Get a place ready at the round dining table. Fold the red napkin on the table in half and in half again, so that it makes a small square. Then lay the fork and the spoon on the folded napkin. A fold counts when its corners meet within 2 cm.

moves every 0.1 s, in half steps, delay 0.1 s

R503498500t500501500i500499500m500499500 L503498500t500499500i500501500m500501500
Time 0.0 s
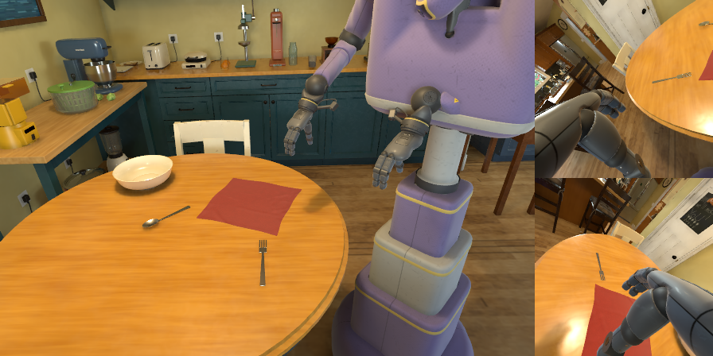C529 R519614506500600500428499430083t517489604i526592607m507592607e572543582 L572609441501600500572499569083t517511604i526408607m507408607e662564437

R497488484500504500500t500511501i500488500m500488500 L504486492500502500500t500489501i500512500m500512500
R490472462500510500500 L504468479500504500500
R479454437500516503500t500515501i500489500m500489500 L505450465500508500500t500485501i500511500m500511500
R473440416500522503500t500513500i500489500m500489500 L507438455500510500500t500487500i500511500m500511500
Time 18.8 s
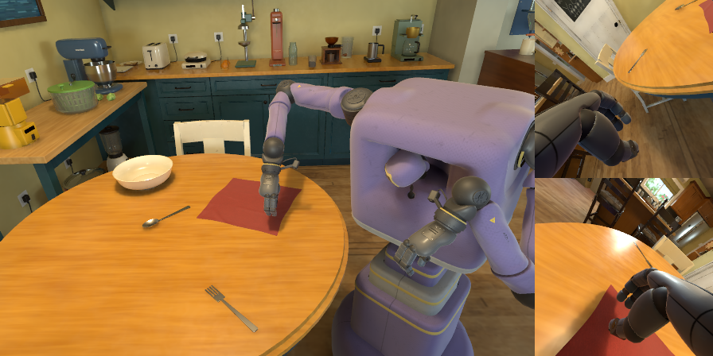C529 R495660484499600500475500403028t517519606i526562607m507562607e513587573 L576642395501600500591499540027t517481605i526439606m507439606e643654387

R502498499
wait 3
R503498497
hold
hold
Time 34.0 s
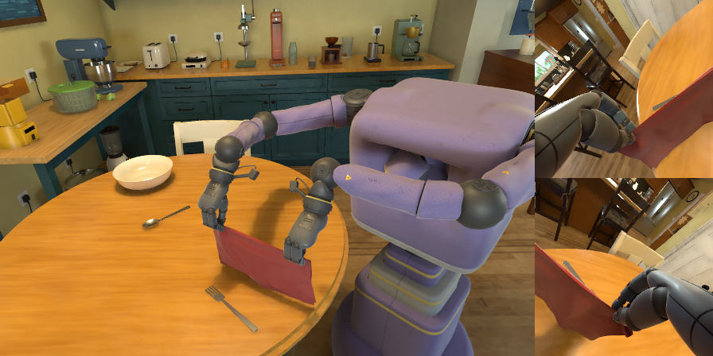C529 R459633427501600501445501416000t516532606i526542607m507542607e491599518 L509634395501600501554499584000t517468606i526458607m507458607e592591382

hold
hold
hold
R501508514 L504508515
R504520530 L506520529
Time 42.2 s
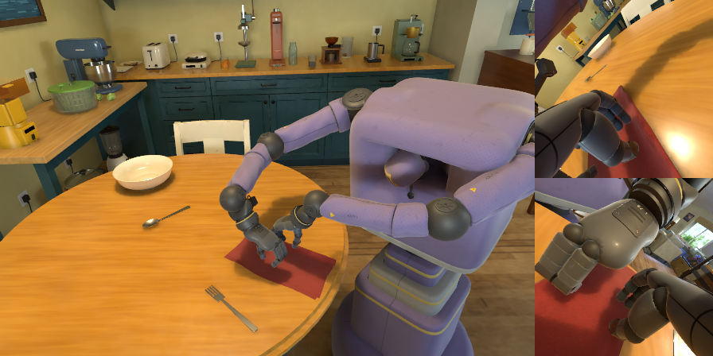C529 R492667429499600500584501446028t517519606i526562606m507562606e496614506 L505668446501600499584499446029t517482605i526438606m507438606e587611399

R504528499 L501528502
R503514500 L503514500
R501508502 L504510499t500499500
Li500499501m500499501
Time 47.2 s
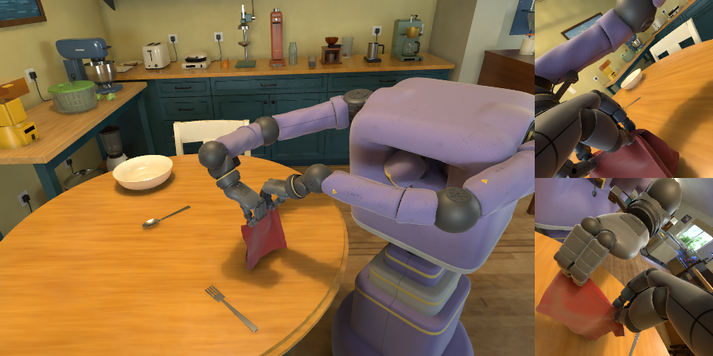C529 R481633432499600500584501446000t517532606i526543606m507543606e492599506 L493634450471594517579533449000t516467606i526456607m507456607e587601392

hold
hold
hold
hold
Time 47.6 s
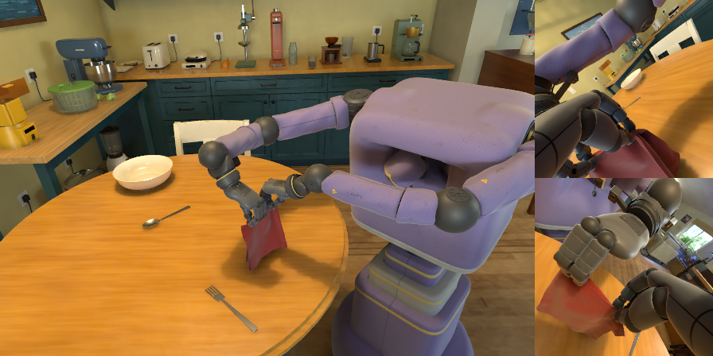C529 R481633432499600500584501446000t517532606i526543606m507543606e492599506 L493634450471594517579533449000t516467606i526456607m507456607e587601392

hold
hold
hold
hold
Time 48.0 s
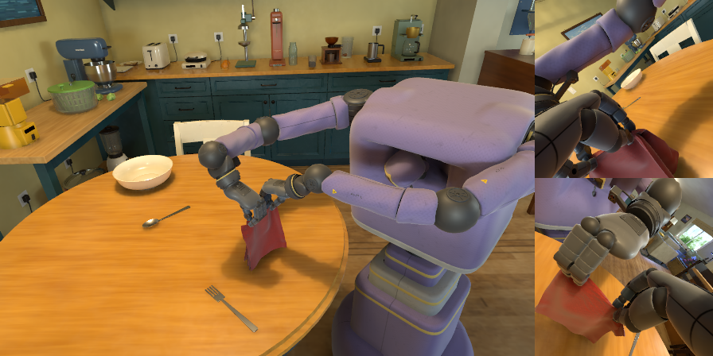C529 R481633432499600500584501446000t517532606i526543606m507543606e492599506 L493634450471594517579533449000t516467606i526456607m507456607e587601392

hold
hold
hold
hold
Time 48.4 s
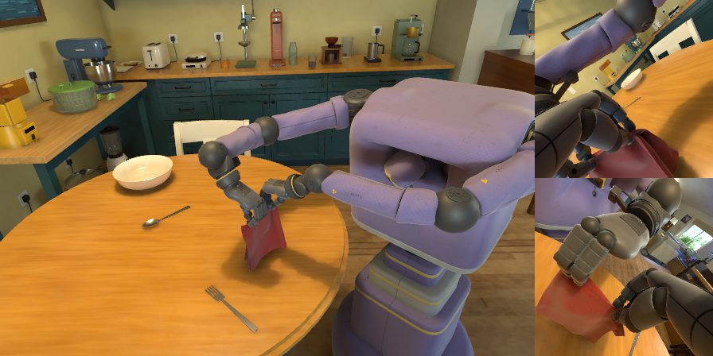C529 R481633432499600500584501446000t517532606i526543606m507543606e492599506 L493634450471594517579533449000t516467606i526456607m507456607e587601392

hold
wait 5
R518518488 L518518490497500497500
R532536476 L535536479496500493500
R542546469 L543544470495500491500
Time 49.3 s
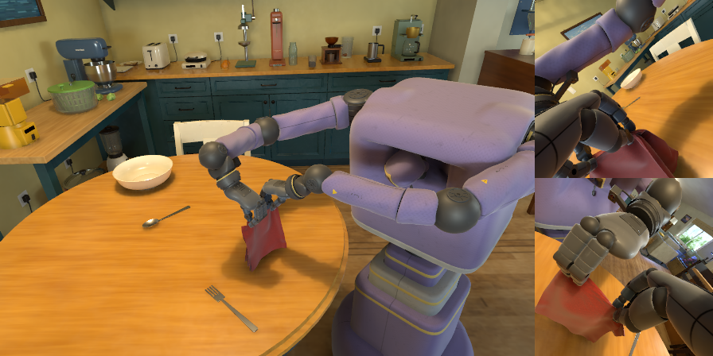C529 R483636430499600500584501446000t517532606i526543606m507543606e492601505 L495637448473595516580532448000t516467606i526456607m507456607e589602389

R543544467 L543544470492500491500
R544542469 L544544472494500489500
R546540468 L546540470494500489500
R546540468 L546538468494500489500
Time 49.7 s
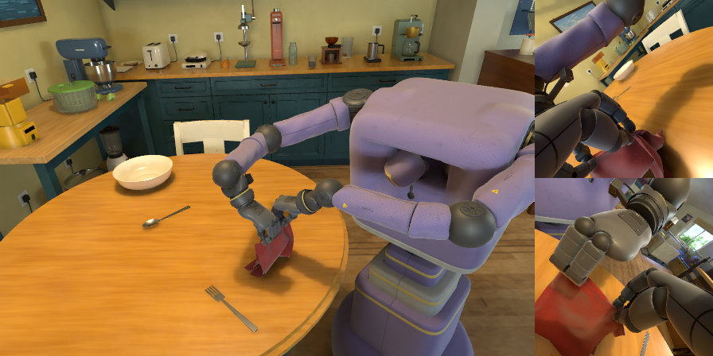C529 R492646424499600500584501446000t517532606i526543606m507543606e494607502 L504646442480597512582524447000t516467606i526456607m507456607e594606383

R547540466 L546540468494500489500e523506471
R546540468 L546542468494500489500
R546540468e513516469 L544540469492500491500
R544540469 L546540470492500491500
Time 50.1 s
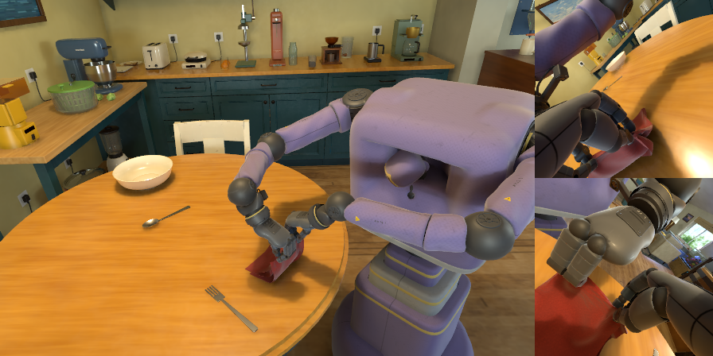C529 R501655417499600500584501446000t517532606i526543606m507543606e497611497 L513655435487599508583515446000t516467606i526456607m507456607e599607376

R543538467 L544540469494500489500
R543540467 L544540469494500489500
R543538467 L544538469494500489500
R543532470 L543532470494500489500
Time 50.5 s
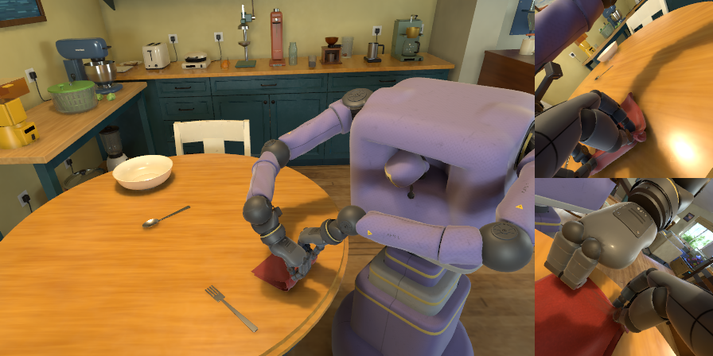C529 R510664410499600500584501446000t517532606i526543606m507543606e501616491 L523665428495600503584506446000t516467606i526456607m507456607e605610372

R538524474 L538524474492500491500
R526512484 L524512485
hold
L503498500
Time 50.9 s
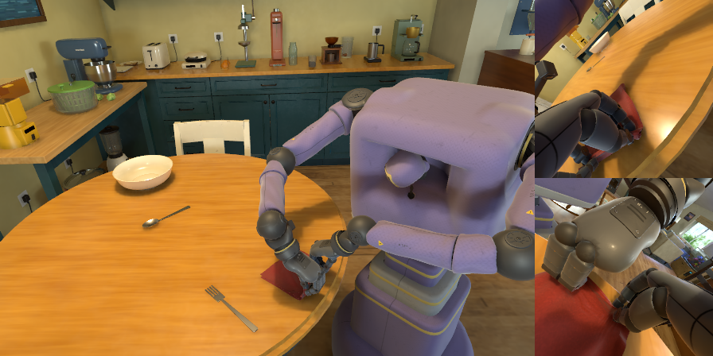C529 R517669405499600500584501446000t517532606i526543606m507543606e503618487 L529669423500600499584500446000t516467606i526456607m507456607e608610369

hold
R498492501 L501492502501500502500
R494472505 L498472504510500515500
R489448509 L495450509518500529500
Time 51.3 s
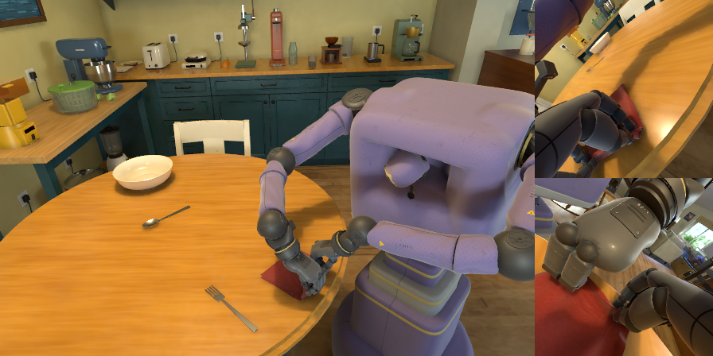C529 R516667405499600500584501446000t517532606i526543606m507543606e503617488 L528667423495600502584505446000t516467606i526456607m507456607e609611368

R486438514 L492442512523500535500e533512478
R481440518e483468511 L487442516525500537500
R475444520e483468511 L482448520525500537500
R477450519 L482454520523502535500
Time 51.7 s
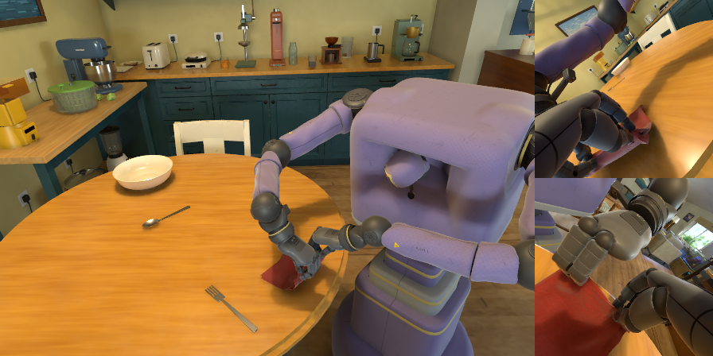C529 R512655409499600500584501446000t517532606i526543606m507543606e499611491 L524655426469593519578536449000t516467606i526456607m507456607e616615365

R487470513 L492472512515502521500
R495486504
hold
hold
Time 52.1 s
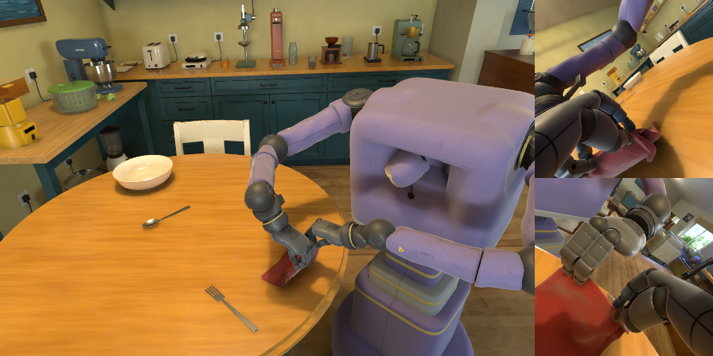C529 R510651410499600500584501446000t517532606i526543606m507543606e498610492 L523652428461588525574547452000t516467606i526456606m507456607e618617365

hold
R488474510 L487476513
R471450521500502500500 L474454522501502502500
R462434529500504500500 L466438528501504502500
R457430530500506500500 L463436530501506502500
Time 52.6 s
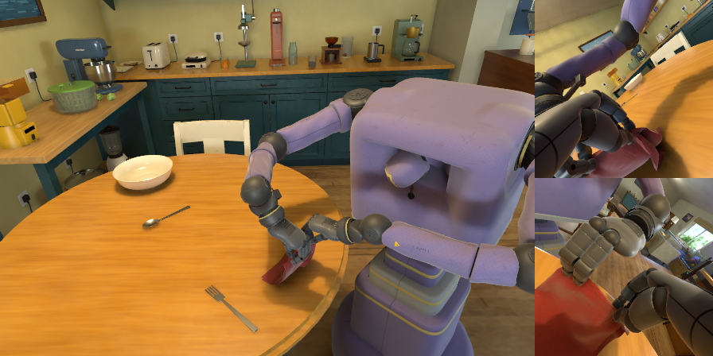C529 R506645413499600500583501445000t517532606i526543606m507543606e496606495 L519646430460588526573548451000t516467606i526456606m507456607e612613367

R451434535500506500500 L455440534501506502500
R445442540500506500500 L449448539501506502500
R439454545500506500500 L446460544501506502500
R434462549500506500500e490474526 L441472548501506504500
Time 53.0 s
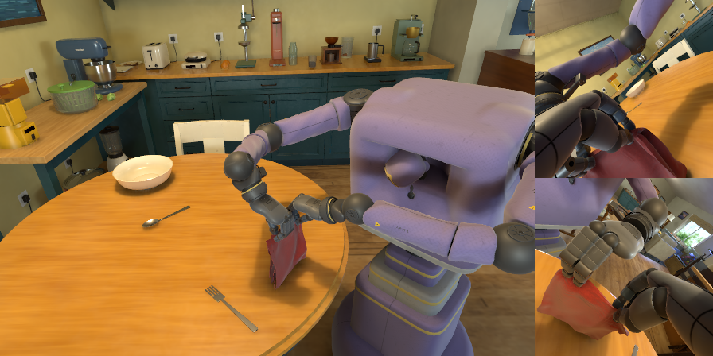C529 R495633420499600500581501441000t517532606i526543606m507543606e493601501 L508634437461587529570549449000t516467606i526456606m507456607e601605374

R431474551500508500500e492478528 L438484551501508504500
R432482553500508500500e493482526 L438490551503508503500
R433492554500508500500e496492521 L439500552503506503500e448508584
R435498553501506502500e498496517 L442504552501506502500e451502592
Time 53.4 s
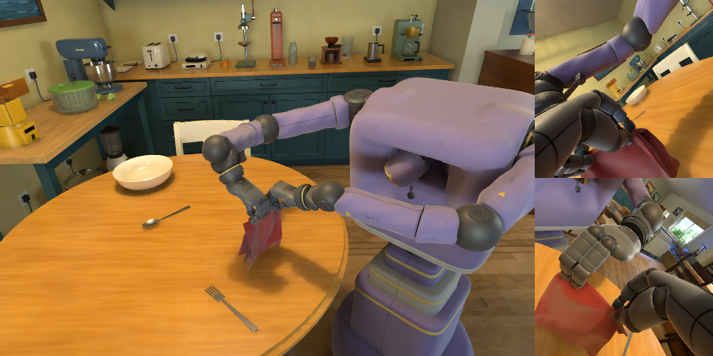C529 R480628431499600500578500437000t517532606i526543606m507543606e491597509 L494631447460586533566551446000t516467606i526456607m507456607e590605389

R446502547501506502500e498496510 L450506546500506503500e460500590
R458500537 L464506538501504502500e471500581
R478498521500502500500 L482502522501502502500e483498552
Le493500523
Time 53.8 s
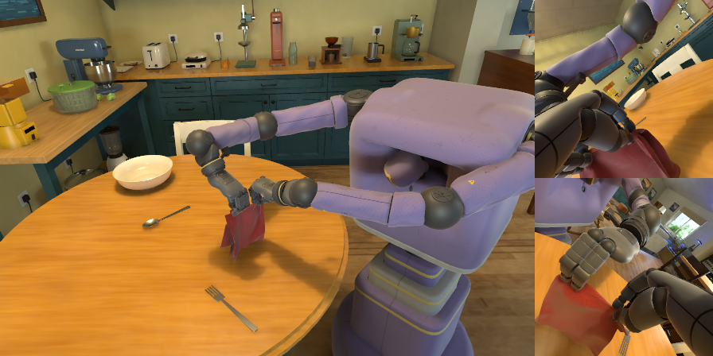C529 R468629440499600500575501434000t517532606i526543606m507543606e491596511 L483633456460585535564553444000t516467606i526456607m507456607e584605404

R502496499
hold
hold
hold
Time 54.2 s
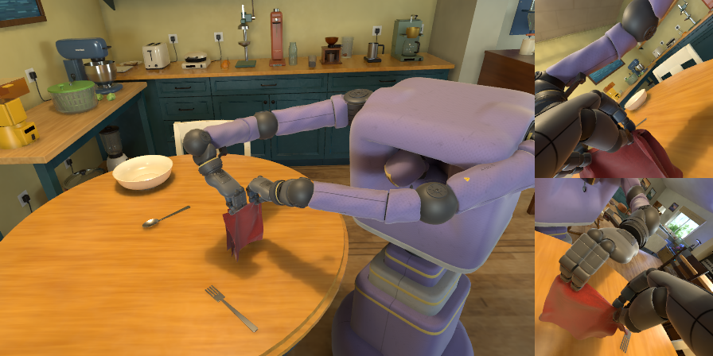C529 R468629440499600500575501434000t517532606i526543606m507543606e491596511 L483633456460585535564553444000t516467606i526456607m507456607e583605404

hold
hold
R503496500
hold
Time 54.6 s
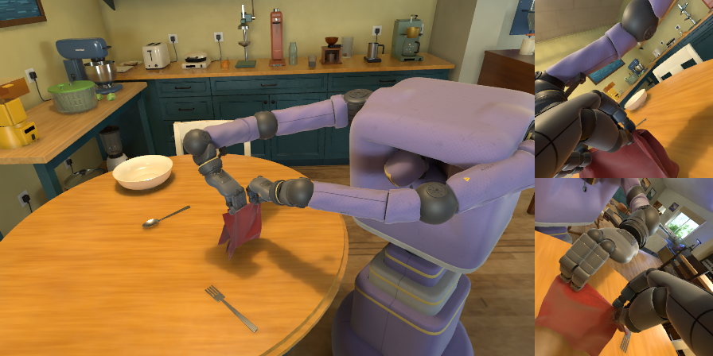C529 R468629440499600500575501434000t517532606i526543606m507543606e491596511 L483633456460585535564553444000t516467606i526456607m507456607e583605404

hold
hold
hold
hold
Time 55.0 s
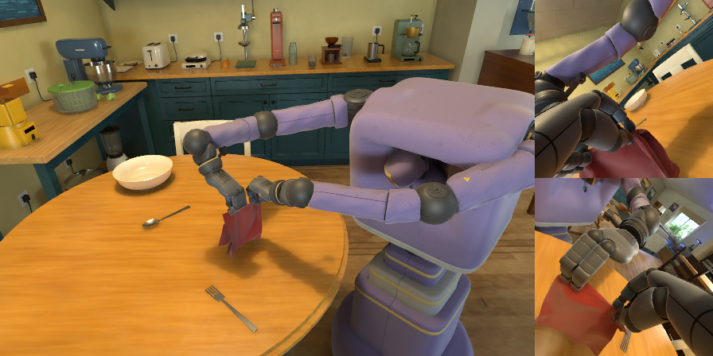C529 R468629440499600500575501434000t517532606i526543606m507543606e491596511 L483633456460585535564553444000t516467606i526456607m507456607e583605404

hold
hold
hold
hold
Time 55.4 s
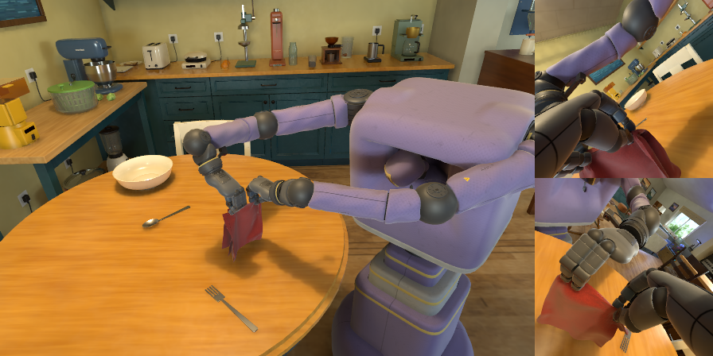C529 R468629440499600500575501434000t517532606i526543606m507543606e491596511 L483633456460585535564553444000t516467606i526456607m507456607e583605404

hold
hold
hold
hold
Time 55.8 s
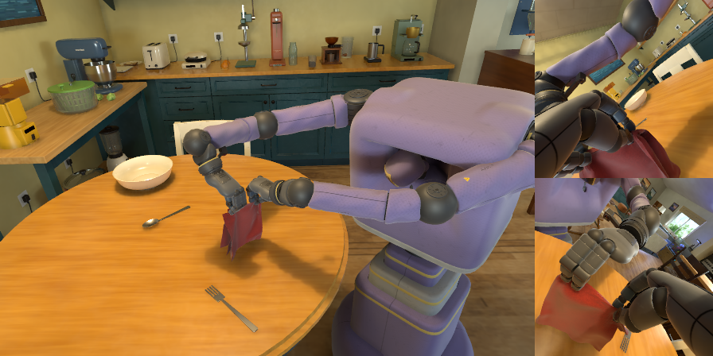C529 R468629440499600500575501434000t517532606i526543606m507543606e491596511 L483633456460585535564553444000t516467606i526456607m507456607e583605404

hold
hold
hold
hold
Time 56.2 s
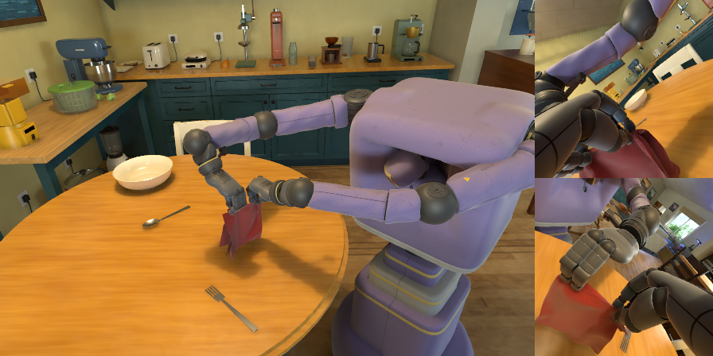C529 R468629440499600500575501434000t517532606i526543606m507543606e491596511 L483633456460585535564553444000t516467606i526456607m507456607e583605404

hold
hold
hold
hold
